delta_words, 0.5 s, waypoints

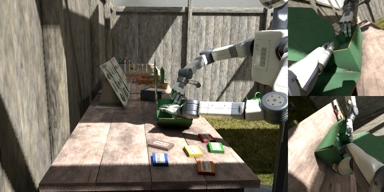R 178 384 1527, -44 89 -7, -5 -10 -99, 5, tips 14 39 122, 23 58 123, 5 59 122, -10 43 55, -22 42 51. L 154 413 1295, -13 87 48, 40 49 -77, 27, tips 49 -106 73, 27 -143 97, 4 -154 102, -17 -145 97, -39 -125 83. Base. Camera 428, 0 21 98, 100 0 0

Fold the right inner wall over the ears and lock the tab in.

R left 1 down 20 near 2 tipaway 1 tipright 1 open 9t501492503i501504502m501503503r500497509l500498506 L right 2 down 16 near 1 tipright 2 open 1t501500501i501500501m500501501l499507507 B500500500
